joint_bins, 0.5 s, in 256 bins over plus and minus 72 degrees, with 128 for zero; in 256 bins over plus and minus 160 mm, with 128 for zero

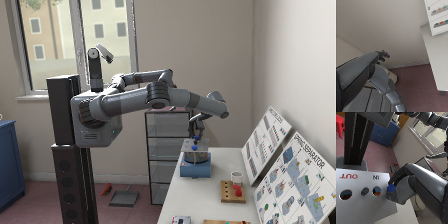R joints 102 34 -111 63 -20 80 71, 527 31 148, -2 0 -100, -74 67 2, 22, tips 16 28 123, 25 64 124, 6 68 124, -14 43 56. L joints 121 124 -114 123 -104 68 -132, 461 386 213, 1 0 -100, -91 -40 -1, 96, tips 17 32 109, 31 -126 110, 6 -127 111, -20 -126 107. Torso joints 580. Base. Camera 479 -1294 573, -7 97 -22, 100 6 -5

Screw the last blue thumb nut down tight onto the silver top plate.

127 104 126 95 117 168 81 89 129 124 129 128 134 129 128 130 128 128 126 135 128 128 128 128 128 128 128 255 128 128 128 128 128 128 128 128 128 128 128 128 128 128 128 128
